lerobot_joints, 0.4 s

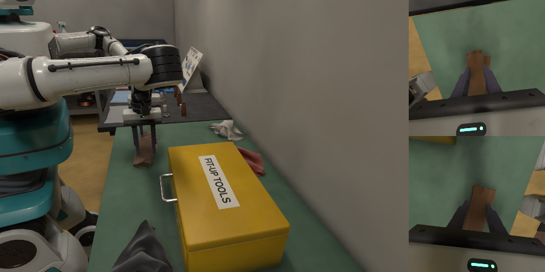R joints 94 7 -111 101 90 -69 16, 362 21 39, 0 0 -100, -98 21 0, 47. L joints 94 43 -113 113 -94 71 148, 404 180 40, 0 0 -100, 98 -20 0, 35. Torso joints 364. Base. Camera 215 -765 511, 40 79 -46, 90 -43 3
{"right_j1.pos": 94.3, "right_j2.pos": 6.8, "right_j3.pos": -111.1, "right_j4.pos": 101.3, "right_j5.pos": 90.3, "right_j6.pos": -69.2, "right_j7.pos": 16.0, "right_grip.pos": 37, "left_j1.pos": 94.5, "left_j2.pos": 42.9, "left_j3.pos": -112.7, "left_j4.pos": 112.6, "left_j5.pos": -94.4, "left_j6.pos": 70.6, "left_j7.pos": 148.1, "left_grip.pos": 27, "t1.pos": 364.3, "forward.pos": 0.0, "left.pos": 0.0, "turn_left.pos": 0.0}

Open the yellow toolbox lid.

{"right_j1.pos": 96.9, "right_j2.pos": 7.2, "right_j3.pos": -108.5, "right_j4.pos": 104.2, "right_j5.pos": 92.5, "right_j6.pos": -71.6, "right_j7.pos": 17.8, "right_grip.pos": 70, "left_j1.pos": 97.4, "left_j2.pos": 44.5, "left_j3.pos": -111.2, "left_j4.pos": 117.8, "left_j5.pos": -92.9, "left_j6.pos": 73.6, "left_j7.pos": 151.0, "left_grip.pos": 70, "t1.pos": 364.5, "forward.pos": -0.1, "left.pos": 0.0, "turn_left.pos": 0.0}
